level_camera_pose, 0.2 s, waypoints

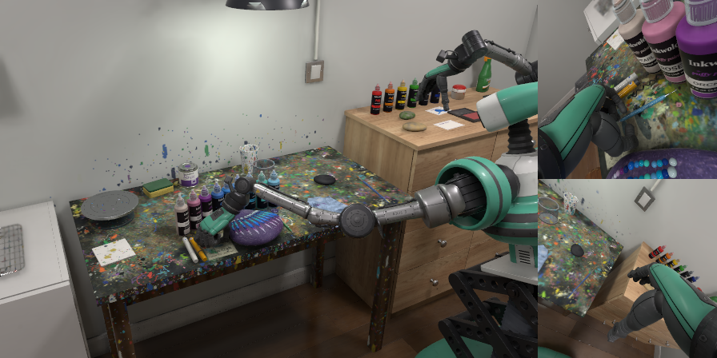R 520 450 1425, 0 100 0, -46 0 89, 96, tips 15 -12 123, 21 106 124, 4 106 125, -13 107 122, -28 104 102. L -167 816 1155, 0 100 1, 91 0 40, 11, tips 18 -28 107, 17 -65 108, 7 -43 74, -10 -40 66, -21 -39 60. Camera 812, 0 45 89, 100 0 0
R630612606500600500454500589096t500500500i500500500m500500500r500500500l500500500 L458704539500600501591500540011t500500500i500500500m500500500r500500500l500500500

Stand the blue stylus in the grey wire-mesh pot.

R630613606 L458705539500600501592500540013i499498502
